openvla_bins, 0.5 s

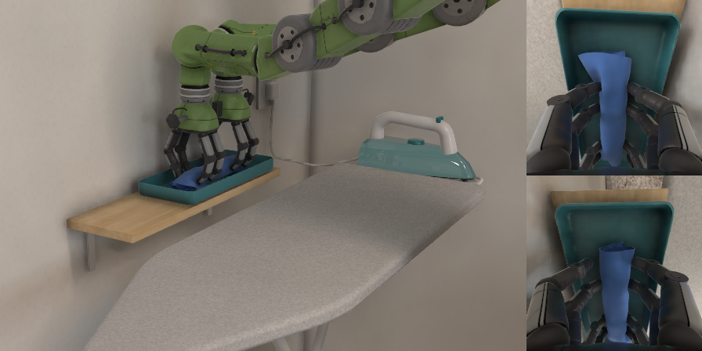R -77 -32 1878, -3 96 27, 87 16 -47, 54, tips 19 -37 146, 18 32 146, -18 26 148, -18 -25 148. L -139 -3 1773, -3 96 27, -87 -16 47, 34, tips 19 25 146, 18 -25 147, -18 -26 148, -18 24 148. Base. Camera 510, 1 -96 -27

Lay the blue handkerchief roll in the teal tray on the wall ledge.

123 131 131 135 125 139 110 128 128 128 128 128 128 128 128 128 128 128 128 123 130 131 136 125 140 68 128 128 128 128 128 128 128 128 128 128 128 128 128 128 128
